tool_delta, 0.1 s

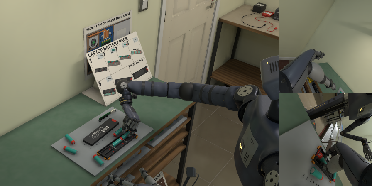R 11 1081 1285, -33 84 -44, 80 0 -60, 7, tips 17 31 124, 16 62 125, 7 45 63, -10 43 56, -22 42 51. L 16 798 754, -58 17 80, 81 23 54, 96, tips 15 12 123, 21 -106 124, 4 -106 125, -13 -107 122, -28 -104 102. Camera 1113, 4 55 83, 100 -7 0

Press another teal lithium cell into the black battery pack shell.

R499500500500500500502t499498500i500499500m500500500r500500500l500500500 L500500500
